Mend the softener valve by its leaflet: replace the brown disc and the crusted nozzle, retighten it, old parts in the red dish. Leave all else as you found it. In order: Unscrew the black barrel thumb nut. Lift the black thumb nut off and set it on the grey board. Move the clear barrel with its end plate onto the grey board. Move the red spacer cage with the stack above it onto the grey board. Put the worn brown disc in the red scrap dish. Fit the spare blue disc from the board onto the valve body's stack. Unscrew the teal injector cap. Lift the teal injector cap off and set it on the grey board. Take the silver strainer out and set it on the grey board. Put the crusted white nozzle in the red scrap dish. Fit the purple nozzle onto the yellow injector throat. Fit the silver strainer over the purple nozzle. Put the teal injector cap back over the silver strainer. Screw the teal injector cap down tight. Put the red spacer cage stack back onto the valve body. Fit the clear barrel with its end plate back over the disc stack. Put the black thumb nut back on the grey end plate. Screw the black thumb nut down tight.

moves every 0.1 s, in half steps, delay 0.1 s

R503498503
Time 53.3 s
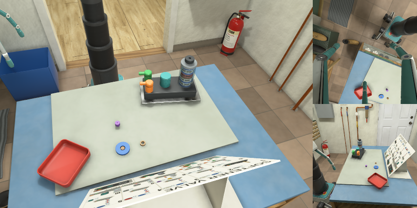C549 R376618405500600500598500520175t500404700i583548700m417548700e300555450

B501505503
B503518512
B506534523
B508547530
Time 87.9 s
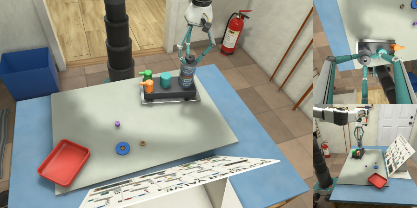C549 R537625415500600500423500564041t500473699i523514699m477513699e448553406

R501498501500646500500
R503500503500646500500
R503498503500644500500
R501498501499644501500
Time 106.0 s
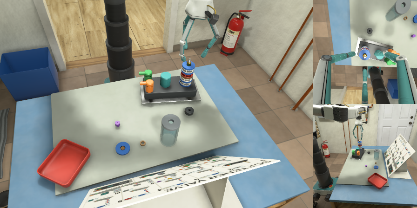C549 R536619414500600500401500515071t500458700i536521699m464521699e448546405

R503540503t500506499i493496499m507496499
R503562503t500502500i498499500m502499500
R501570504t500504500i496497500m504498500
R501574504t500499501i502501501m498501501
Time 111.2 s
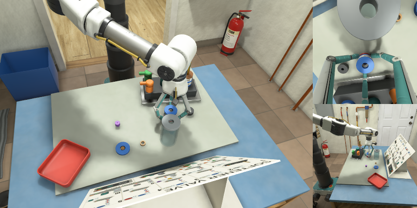C549 R521666380500600500416499555045t500472699i526515699m475515699e441568408

R501434501t500494500i505503500m495503500
R503416506t500493500i505503500m494503500
R504402513500506500500
R509392521500512500500
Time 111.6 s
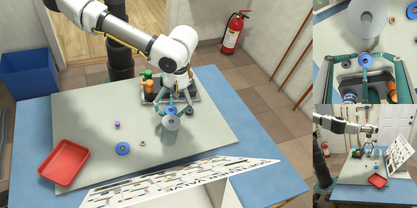C549 R522655380500600500417500555056t500466699i530517699m470517699e438562405

R517388539500520500500
R524392554500526500500
R531398567500532500500
R534408576500534500500
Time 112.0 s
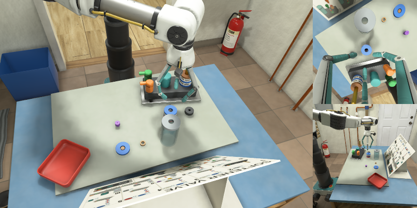C549 R525635388501600500426501567059t500464699i531518699m469518699e437553402

R539418587501534501500
R542428593501532501500
R543444594501528501500
R540460589500522500500e541494514
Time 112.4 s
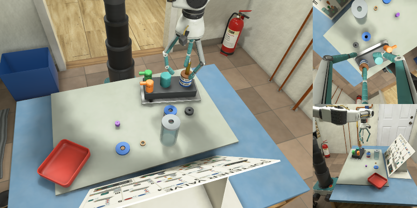C549 R531623401500600500439500579059t500464699i531518699m469518699e443548403

R534480576500514500500e539504515
R526492559
R515500536
hold
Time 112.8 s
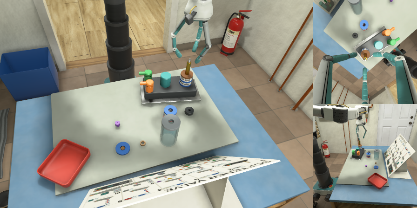C549 R536619413500600500446501584059t500464699i531518699m469518699e448548405

hold
hold
hold
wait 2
R499520501
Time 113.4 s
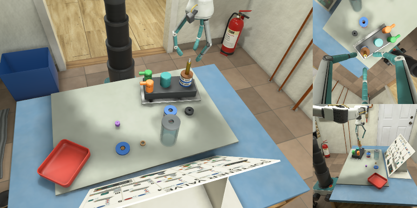C549 R537620414500600500446500584059t500464699i531518699m469518699e448548405

R499542501
R499566501
R501576501
R501584504
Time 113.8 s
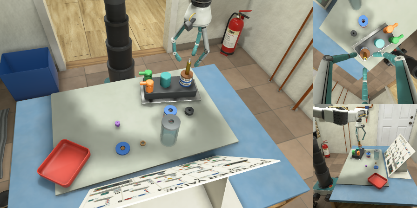C549 R536629414500600500446500584059t500464699i531518699m469518699e447553406

R501580504
R500568503
R501550501
R500528503
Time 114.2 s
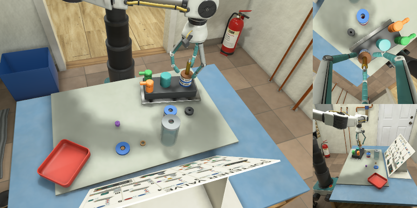C549 R536642414500600500446500584059t500464699i531518699m469518699e448560408

hold
hold
hold
Rt500502500i498499500m502499500
R501498501t500508500i493496500m507496500
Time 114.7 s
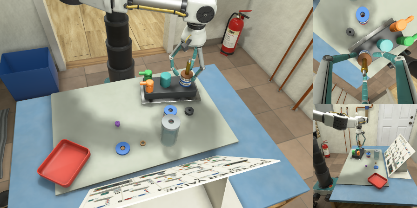C549 R536643414500600500446500584058t500465699i531518699m469518699e448560408

Rt500501500i498499500m502499500
Rt500506499i492496499m508496499
Rt500502500i498499500m502499500
Ri497498501m503498501
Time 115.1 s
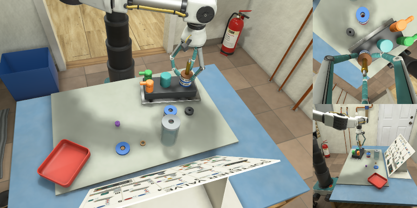C549 R536643414500600500446500584045t500471699i524514699m475515699e448560408

Rt500499500i500500501m500499500
Rt500503499i494496498m506496498
Rt500508498i489493496m512493496
Rt500510498i487492496m514492496
R501496501i488493497
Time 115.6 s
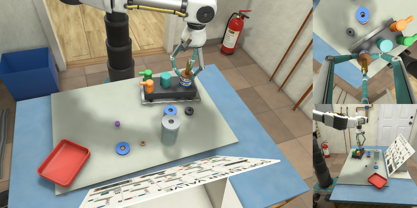C549 R536643414500600500446500584043t500472698i523513699m476514699e448560408

R501476501
R501452501
R501424501
R501410501
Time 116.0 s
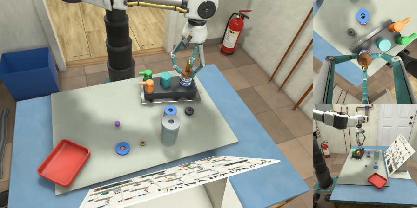C549 R536637414500600500446500584042t500472698i523514699m476514699e447557407

R500410503
R496422498
R479446484501502501500
R456470465
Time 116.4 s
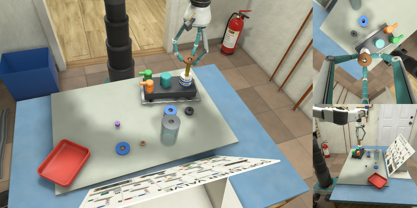C549 R535623413500600500446500584042t500472698i523513699m476514699e446550405

R429494446501508501500i487494497m512492497
R410510431500516500500
R399520423500524500500
R396526420499528501500
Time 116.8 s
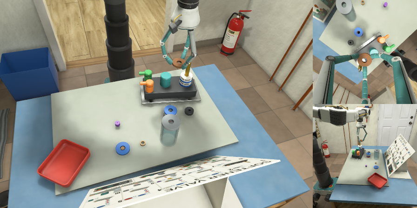C549 R519624400500600500455500589042t500472698i523514699m476514699e432550400

R396528420500530503500
R396532420500534503500
R397532418500536500500
R397532418500538500500
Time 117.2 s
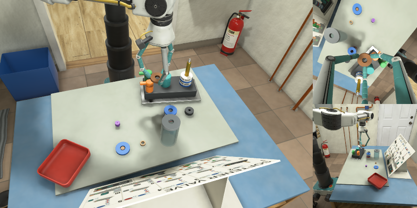C549 R503630387500600500471500596042t500472698i523514699m476514699e414552398

R397532418499540501500
R397534421499540501500
R399534420499540501500
R397534418499540501500
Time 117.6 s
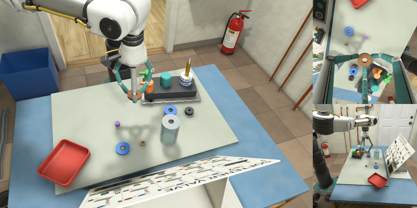C549 R485636372500600500495500600042t500472698i523514699m476514699e400555399

R396536420499540501500
R397538421499540501500
R397536421499538499500
R399536420499536499500
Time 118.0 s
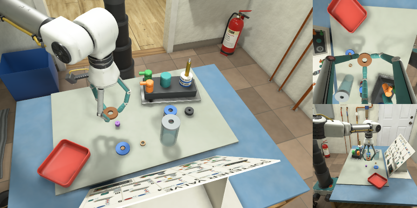C549 R464643356500600500522500598042t500472698i523514699m476514699e390557401

R399538420497532500500
R400538421499528501500
R404538426499524501500
R410534431499518501500
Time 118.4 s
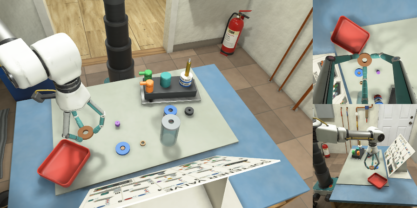C549 R446651342500600500538500592042t500472698i523514699m476514699e384559403

R426526443
R444518459
R471510478
R487504493
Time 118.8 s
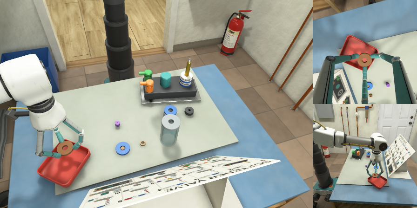C549 R437654334500600500541500591042t500472698i523514699m476514699e384560403

hold
hold
R501496504500502500500
hold
R503496503
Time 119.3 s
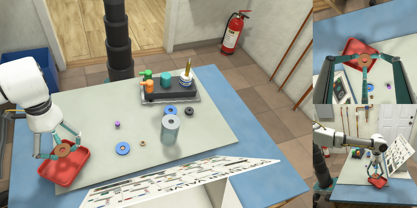C549 R437654334500600500541500591042t500472698i523514699m476514699e384560404

hold
Ri488494497m514493497
hold
hold
hold
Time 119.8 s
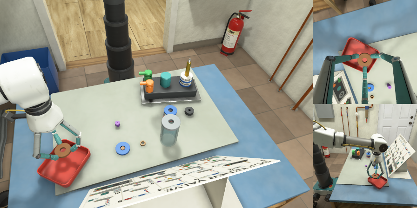C549 R437654334500600500541500591042t500472698i523514699m476514699e384560403

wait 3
R506500497500494500500
R510506493500490500500
R512514492500486500500
R507520496500486500500
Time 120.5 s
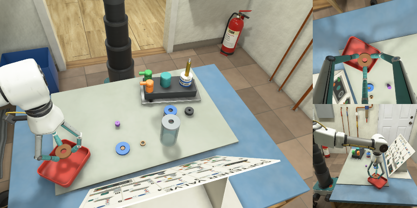C549 R438656333500600500537500593042t500472698i523514699m476514699e387561403

R504530499
R501538501
R501540501
R501534504
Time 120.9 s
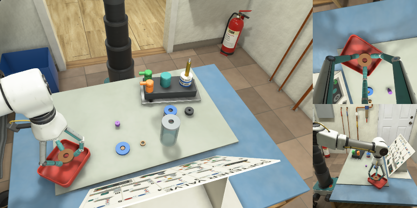C549 R439662332500600500533500594042t500472698i523514699m476514699e390564403

R501520504
hold
hold
hold
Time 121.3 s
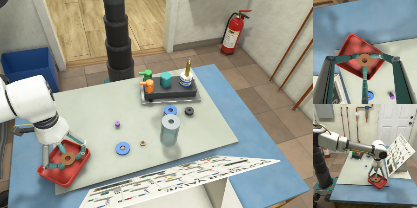C549 R439665332500600500533500594043t500472699i523514699m476514699e391565403

Rt500506499i491495498m510494497
Rt500502499i497498499m503498499
R500496503500502500500t500499500i501500500m499500500
R500492503t500499500i501501500m499501500
R501476501t500498500i501501500m499501500
R503458503t500498500i502501500m498501500
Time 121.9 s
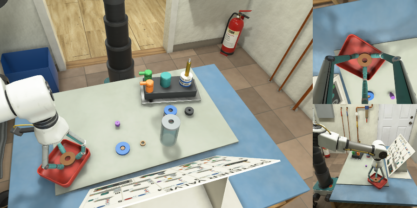C549 R439663332500600500534500594047t500470698i525515699m474516699e390565403

R510448504t500497500i502502500m498501500
R520450509500502500500i503502500m497501500
R543460517500506500500t500498501i503501500
R569472523500510500500
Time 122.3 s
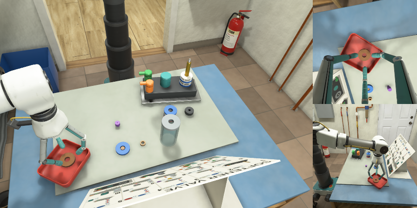C549 R442656333500600500535500594053t500467699i528517699m472517699e389561403

R595488531500514500500
R610500534500518500500
R617508535500520500500
R617512535500522500500
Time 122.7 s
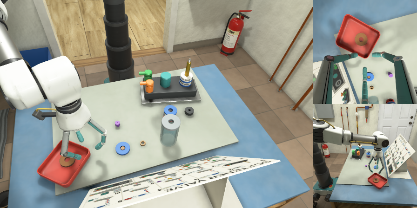C549 R459656338500600500544500590054t500467699i529516699m471517699e398562401

R610516534500520500500
R600518532500516500500
R577518526
R558514520
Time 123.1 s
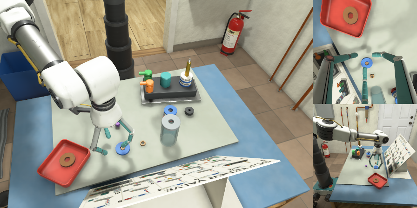C549 R478659344500600500553500585054t500467699i529516699m471517699e412564401

R531506512
R515500507
hold
hold
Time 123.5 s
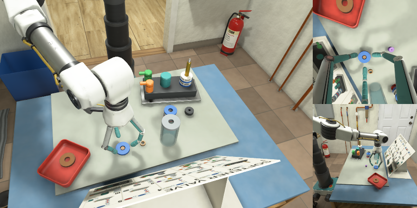C549 R481660345500600500553500585054t500467699i529516699m471517699e415565402

R500498503500502500500
hold
hold
hold
R501512501t500497500i502502500m498501500
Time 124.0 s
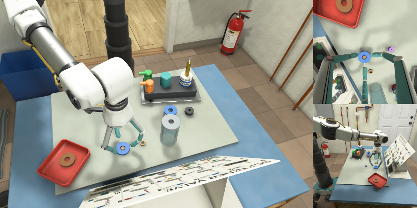C549 R481660345500600501554500584054t500467699i529516699m471517699e415565402

R500526500i503502500m497502500
R500534500
R501528501m499501500
R501516504
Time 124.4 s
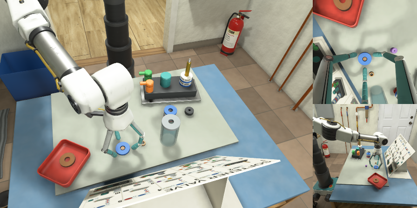C549 R481665344500600501554499584060t500464699i531518699m469518699e418567403

hold
R500500503
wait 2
Rt500502500i498498500m502499500
Rt500505500i493496500m507496500
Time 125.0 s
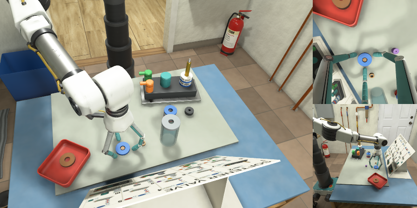C549 R481666344500600500554500584059t500464699i531518699m469518699e418568403

Ri491495500m508495500
Rt500505500i496498500m504497500
Rt500505500i496497500m504497500
Rt500505500i497498500m503498500
Rt500503499i495497499m505497499
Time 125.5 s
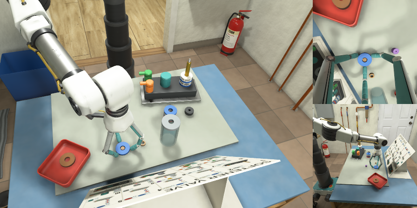C549 R481666344500600500554500584046t500471700i525514700m474515700e418568403

Rt500507498i489494497m511493497
R500496503t500510497i484491496m516491496
R501478504499500501500i486492496
R504454507
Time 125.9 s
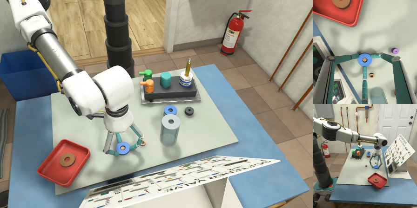C549 R481666344500600500554500584042t500473699i523513699m476514699e417567403

R519424520499502501500m514493496
R533408538500504500500
R554404556500510500500
R565410571500514500500
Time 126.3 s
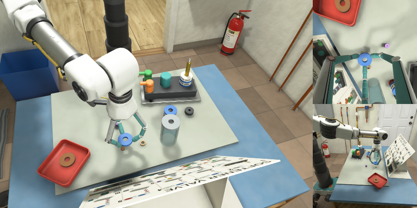C549 R485652349500600500556500583042t500473699i523513699m476514699e414561400

R575418581500516500500
R579426585500518500500
R581434588503518500500
R584438591503520500500
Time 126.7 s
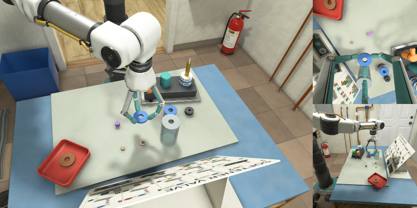C549 R498639363500600499564501576042t500473699i523513699m476514699e417557399

R587442591501520499500
R587446594500520500500
R587450594500520500500
R588454595500520500500
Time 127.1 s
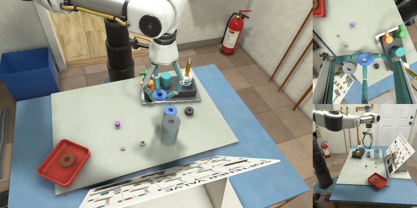C549 R513630379500600500573500568042t500473699i523513699m476514699e427554400

R588456595500518500500
R588460595501516501500
R586464593503514500500
R580470587501512499500
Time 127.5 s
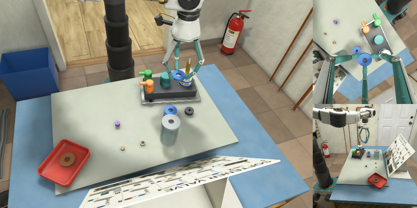C549 R530622398500600500581500559042t500473699i523513699m476514699e440552403

R565476571
R547482552
R526490530
hold
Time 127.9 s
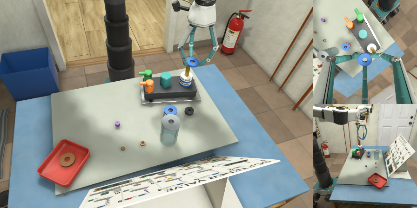C549 R538619406500600500582500557042t500473699i523513699m476514699e449550406

R503498506
hold
hold
hold
hold
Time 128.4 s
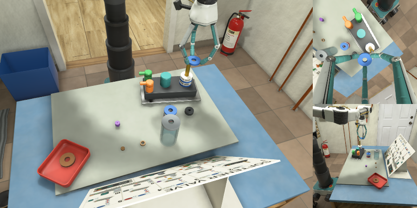C549 R538619406500600500582500558042t500473699i523513699m476514699e449550406

R501498501499500501500
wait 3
Ri487492496m514492496
hold
R500500511
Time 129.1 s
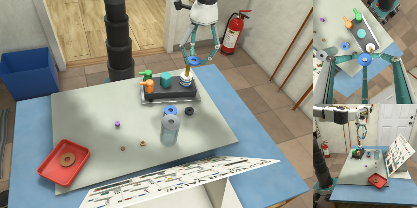C549 R538619406500600500582500557042t500473699i523513699m476514699e449550406

R497500525
R492504538
R490506545
R492510541
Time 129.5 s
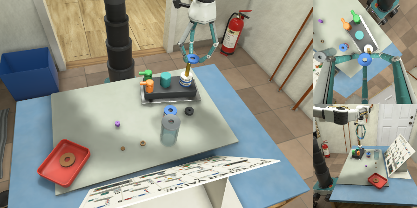C549 R537620411500600500582500558042t500473699i523513699m476514699e448551406

R496514531
R498520518
R501528510
R501532504
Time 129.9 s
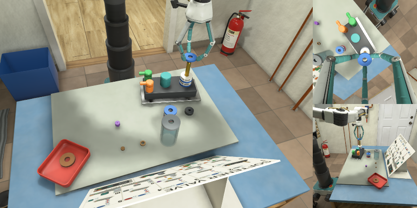C549 R536624415500600500582500558042t500473699i523513699m476514699e448554406

R500528503
R501520501
hold
hold
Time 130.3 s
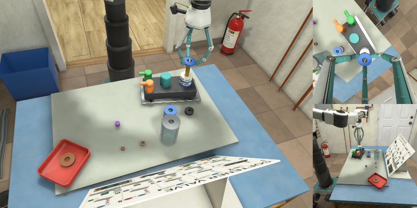C549 R536628415500600500582500557042t500473699i523513699m476514699e448556407

hold
hold
R500518503
R500538503
R500560503
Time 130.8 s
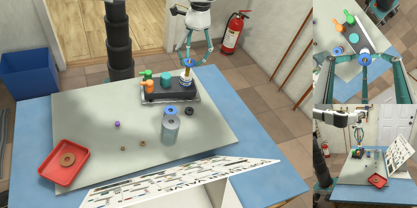C549 R536631415500600500582500558042t500473699i523513699m476514699e448557407

R500566503
R500560503
R500546503
R500524503
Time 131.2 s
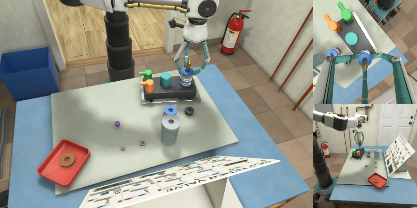C549 R536641415500600500582500558042t500473699i523513699m476514699e448562409

R500510503
hold
hold
hold
Rt500504499i493496498m507495498
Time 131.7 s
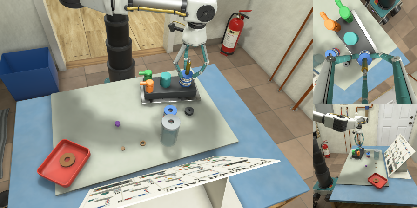C549 R536643415500600500582500558042t500473699i523513699m476514699e448563409

R500498503500502500500t500499500i500500501m500500501
Ri501500500m499501500
R501496501t500499500i502501500m499501500
R503478503500502500500t500498500m499501499
R501454501t500497500i502501500m498501500
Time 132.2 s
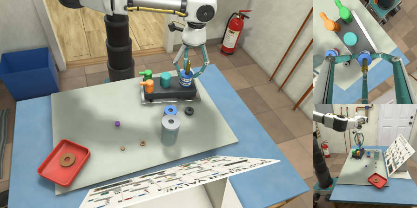C549 R536642415500600500582500557047t500471699i525515699m474515699e447563409

R497426503500502500500t500494500i506503500m495503500
R490410501500504500500i506503500
R480414500t500496501
R466436499500506500500
